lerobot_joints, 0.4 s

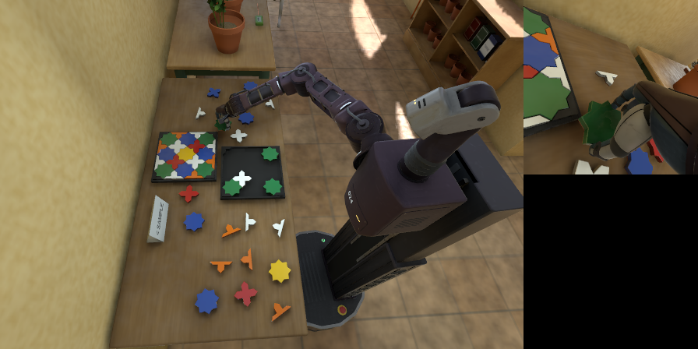R joints 57 76 -87 74 46 -47 84, 442 -568 67, 0 0 -100, 51 -86 0, 38, tips 13 5 105, 13 73 105, 5 38 53, -9 36 47, -18 35 43. Torso joints 738. Base. Camera 453 270 979, -13 -52 -85, -99 15 6
{"j1.pos": 57.0, "j2.pos": 76.0, "j3.pos": -87.0, "j4.pos": 74.1, "j5.pos": 46.4, "j6.pos": -46.7, "j7.pos": 84.2, "grip.pos": 47, "thumb_x.pos": 13.0, "thumb_y.pos": 4.8, "thumb_z.pos": 104.5, "index_x.pos": 12.8, "index_y.pos": 73.0, "index_z.pos": 105.4, "middle_x.pos": 5.2, "middle_y.pos": 37.9, "middle_z.pos": 53.0, "ring_x.pos": -8.7, "ring_y.pos": 36.4, "ring_z.pos": 46.9, "little_x.pos": -18.4, "little_y.pos": 35.4, "little_z.pos": 42.9, "t1.pos": 738.4, "forward.pos": 0.0, "left.pos": 0.0, "turn_left.pos": 0.0}

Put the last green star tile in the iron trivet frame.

{"j1.pos": 57.0, "j2.pos": 75.9, "j3.pos": -87.0, "j4.pos": 73.8, "j5.pos": 46.7, "j6.pos": -46.5, "j7.pos": 83.9, "grip.pos": 29, "thumb_x.pos": 14.4, "thumb_y.pos": 26.8, "thumb_z.pos": 102.2, "index_x.pos": 14.6, "index_y.pos": 51.6, "index_z.pos": 103.0, "middle_x.pos": 5.2, "middle_y.pos": 37.9, "middle_z.pos": 53.0, "ring_x.pos": -9.0, "ring_y.pos": 35.7, "ring_z.pos": 47.2, "little_x.pos": -17.8, "little_y.pos": 34.6, "little_z.pos": 43.1, "t1.pos": 738.4, "forward.pos": -4.2, "left.pos": 20.7, "turn_left.pos": -0.6}
